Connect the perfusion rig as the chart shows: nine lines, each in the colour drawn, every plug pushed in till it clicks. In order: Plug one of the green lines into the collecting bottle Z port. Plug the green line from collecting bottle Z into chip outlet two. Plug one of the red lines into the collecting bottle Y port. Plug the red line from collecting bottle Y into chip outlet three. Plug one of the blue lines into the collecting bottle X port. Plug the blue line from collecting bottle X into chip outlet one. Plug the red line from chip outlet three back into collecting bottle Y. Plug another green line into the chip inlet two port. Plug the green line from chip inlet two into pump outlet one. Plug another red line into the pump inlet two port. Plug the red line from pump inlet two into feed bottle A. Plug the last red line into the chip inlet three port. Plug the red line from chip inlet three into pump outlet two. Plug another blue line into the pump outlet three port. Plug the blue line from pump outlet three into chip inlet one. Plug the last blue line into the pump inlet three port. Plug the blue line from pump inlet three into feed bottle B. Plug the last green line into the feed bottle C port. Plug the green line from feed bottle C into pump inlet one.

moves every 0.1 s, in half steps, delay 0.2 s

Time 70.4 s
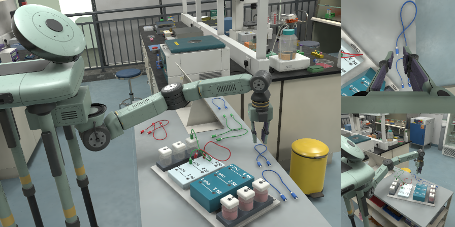C524 R574657521502600506600498498024e492618554

hold
hold
R500508500498498501500
R500520500496496501500
R502546499491494502500
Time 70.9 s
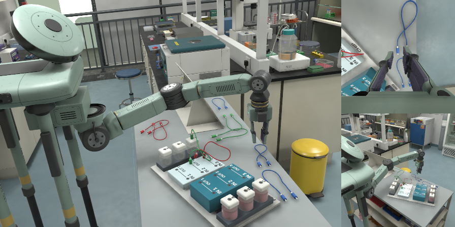C524 R574658522502600506600498498024e492618554

R500566497490492503500
R500572497
R500558497
R500536500
R498518501
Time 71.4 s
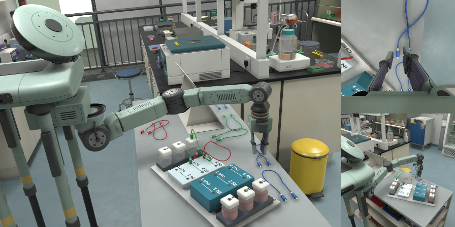C524 R574674521500600501600500503024e493626557

hold
R501500502
hold
hold
hold
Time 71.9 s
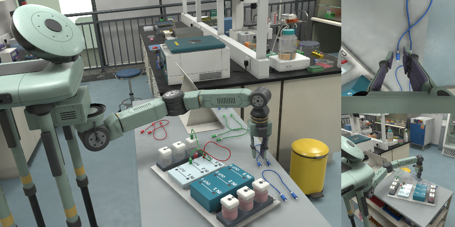C524 R574675521500600501600500503024e492627558

R499510498498500501500
R499520496
R500530497
R500532497
R500526500
R500516500
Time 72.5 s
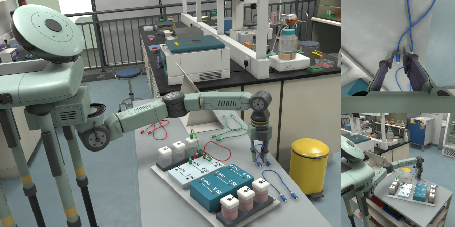C524 R574681521499600500600501503024e493630558

R500508500
hold
hold
R500502500499500498485
hold
hold
